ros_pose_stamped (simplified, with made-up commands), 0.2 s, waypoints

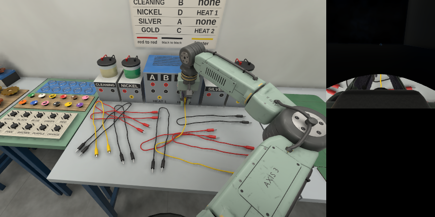R 801 -63 854, 17 0 -99, 0 -100 0, 11. Base. Camera 239 5 1301, 75 5 -66, 6 -100 0
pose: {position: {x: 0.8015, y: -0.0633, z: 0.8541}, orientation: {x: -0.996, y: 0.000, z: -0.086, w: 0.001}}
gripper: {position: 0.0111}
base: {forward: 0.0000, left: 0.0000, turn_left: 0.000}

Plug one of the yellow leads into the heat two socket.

pose: {position: {x: 0.8119, y: -0.0636, z: 0.8541}, orientation: {x: -0.996, y: 0.000, z: -0.094, w: -0.003}}
gripper: {position: 0.0000}
base: {forward: 0.0002, left: 0.0000, turn_left: 0.000}
